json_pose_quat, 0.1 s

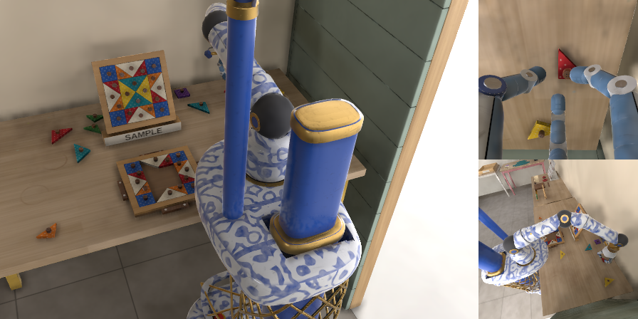R 648 -135 58, -2 2 -100, 85 -53 -3, 32, tips 0 -24 147, 21 12 146, -21 12 147. Base. Camera -840 502 1107, 68 -31 -67, -39 -92 4
{"arm": {"position": [0.648, -0.135, 0.058], "rotation": [0.014, -0.875, -0.484, 0.007], "gripper": 0.032, "thumb": [0.000, -0.024, 0.147], "index": [0.021, 0.012, 0.146], "middle": [-0.021, 0.012, 0.147]}, "base": [0.000, 0.000, 0.000]}

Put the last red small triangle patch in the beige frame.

{"arm": {"position": [0.661, -0.143, 0.051], "rotation": [0.010, -0.878, -0.479, 0.001]}}
